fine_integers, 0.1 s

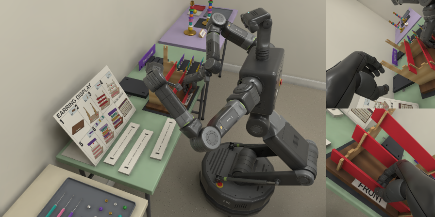R 388 111 65, 7 5 -100, 97 23 8, 0, tips 15 40 124, 20 56 125, 5 55 125, -13 53 122, -28 53 110. L 468 365 293, 46 -33 -83, -19 87 -45, 29, tips 15 -25 125, 21 -69 125, 4 -69 125, -12 -69 121, -28 -72 109. Base. Camera -24 1233 977, 34 -67 -66, -89 -46 0
38762,11061,6475,19322,24402,1264,43,1505,3968,12440,1974,5568,12495,482,5454,12469,-1252,5251,12167,-2804,5295,10955,46785,36460,29302,-4149,26237,-5760,2879,1483,-2511,12456,2115,-6898,12520,396,-6883,12542,-1201,-6905,12145,-2764,-7163,10900,0,0,0

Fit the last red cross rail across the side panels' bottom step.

38778,11028,6452,19330,24393,1266,38,1605,3968,12440,2174,5668,12495,482,5554,12469,-1252,5352,12167,-2798,5292,10956,46803,36429,29302,-4145,26237,-5751,1246,1583,-4211,12056,2115,-6098,12420,396,-6483,12442,-1202,-6636,12144,-2760,-6792,10899,2,0,-1
